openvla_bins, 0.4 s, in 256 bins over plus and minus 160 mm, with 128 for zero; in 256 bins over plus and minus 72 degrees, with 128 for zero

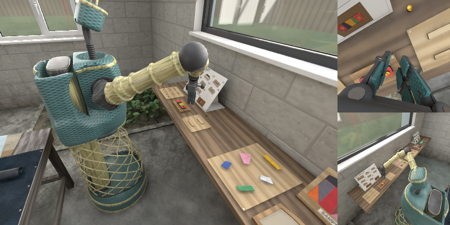R 175 -89 1242, -1 82 57, -38 53 -76, 24. Base. Camera 733, 1 -82 -57

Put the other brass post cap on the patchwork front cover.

164 138 115 128 75 91 54 128 128 128
